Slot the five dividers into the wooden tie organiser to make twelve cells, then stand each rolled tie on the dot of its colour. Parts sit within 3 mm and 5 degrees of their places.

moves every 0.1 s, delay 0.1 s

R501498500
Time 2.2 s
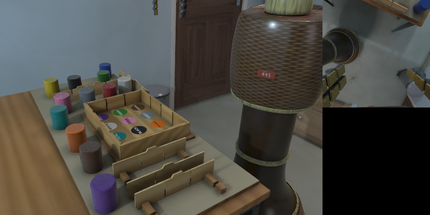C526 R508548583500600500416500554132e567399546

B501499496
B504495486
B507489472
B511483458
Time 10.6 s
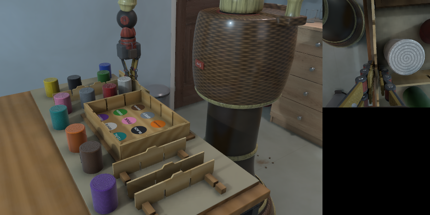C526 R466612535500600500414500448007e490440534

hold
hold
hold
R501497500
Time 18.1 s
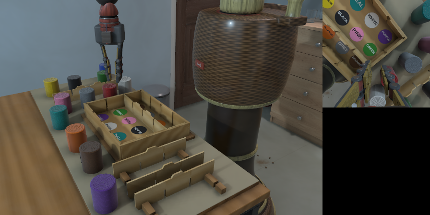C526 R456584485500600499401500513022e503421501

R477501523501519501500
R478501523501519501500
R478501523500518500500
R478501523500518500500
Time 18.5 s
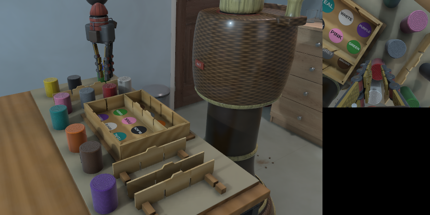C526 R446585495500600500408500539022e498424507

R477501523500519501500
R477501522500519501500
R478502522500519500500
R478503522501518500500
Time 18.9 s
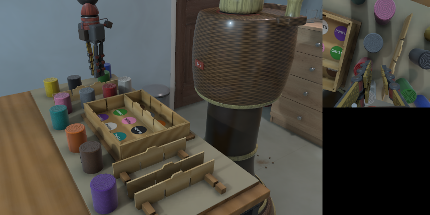C526 R435586504500600499422500563022e493428513

R479505521501517501500
R481507519500516501500
R488507513500511500500
R493506508500506500500
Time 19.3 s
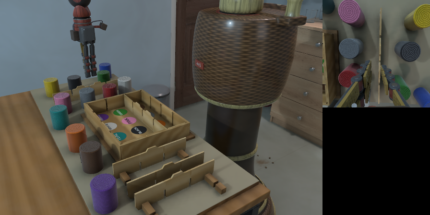C526 R426589512500600499440501580022e488433518

R498503502501503501500
R501500500
hold
hold
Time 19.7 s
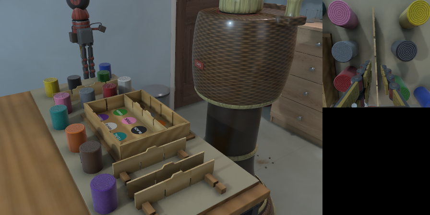C526 R425591513500600500443500582022e486436519

hold
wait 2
R502498498
hold
hold
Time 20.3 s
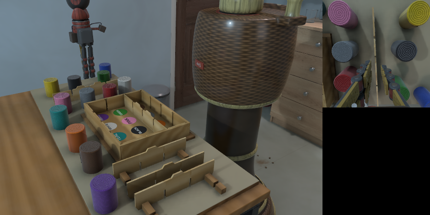C526 R425591513500600500443500582022e486435519

hold
R501503500
R501510500
R501522500
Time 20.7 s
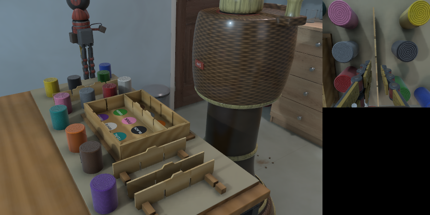C526 R425592513500600500443500582022e486436519

R501530500
R501536500
R501534500
R501525500
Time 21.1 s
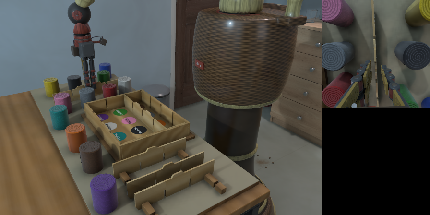C526 R425606513500600500443500582022e482445519

R501514499
R501505499
hold
hold
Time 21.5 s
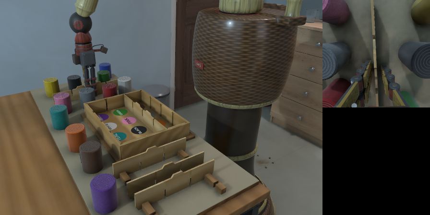C526 R425612513500600500443500582022e479452518

hold
R501498500500500500478
hold
hold
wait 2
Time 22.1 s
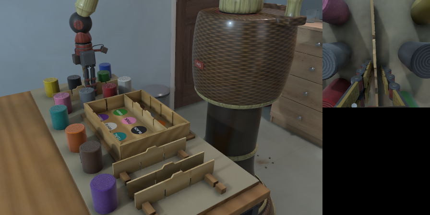C526 R425612513500600500443500582020e479452518

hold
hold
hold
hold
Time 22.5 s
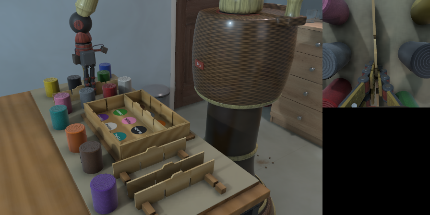C526 R425612513500600500443500582004e479452518

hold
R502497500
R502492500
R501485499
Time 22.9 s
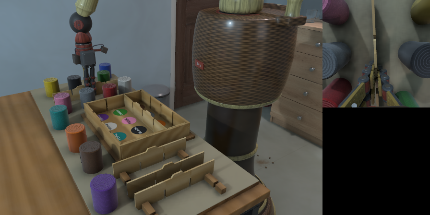C526 R425612513500600500443500582003e479452518

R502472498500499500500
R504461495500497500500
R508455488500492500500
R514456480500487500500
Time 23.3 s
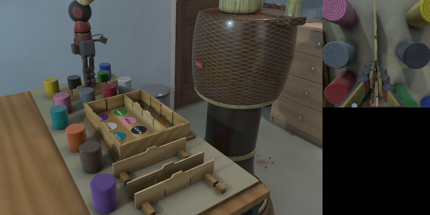C526 R426599512499600500440500580003e483443518

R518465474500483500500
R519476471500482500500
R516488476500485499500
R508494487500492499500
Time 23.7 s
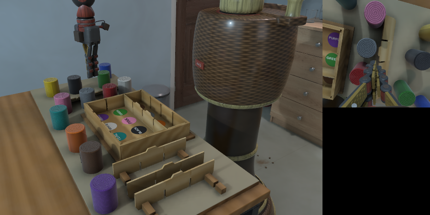C526 R433587501498600500423499564000e491430513

hold
hold
R498498506500506500540
R495498512500511500540
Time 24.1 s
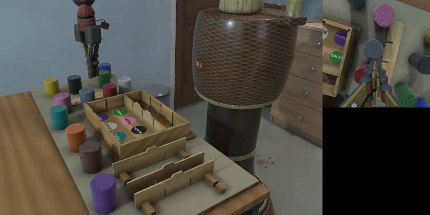C526 R434586500499600500421500561000e492429511

R491498518499516500540
R489499522499519500540
R489498521500520500540
R492499517500522500540
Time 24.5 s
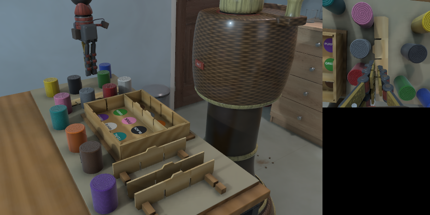C526 R430586507499600499438500578008e490430515

R496498509500533500540
R499498503500546500540
R501498500501553500535
R502498499501554500500
